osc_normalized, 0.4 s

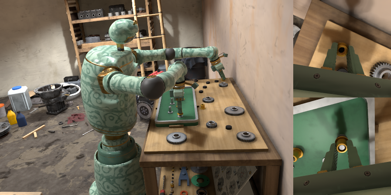R 427 -174 73, -1 0 -100, 1 -100 0, 20. L 725 412 38, 38 8 -92, 20 -98 0, 21. Base. Camera 471 -1356 617, -16 92 -36, 99 13 -11

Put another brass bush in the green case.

[0.000, 0.001, -0.069, -0.001, 0.004, 0.000, 0.36, -0.003, -0.005, 0.089, 0.000, 0.000, 0.000, 1.00, 0.000, 0.000, 0.000]
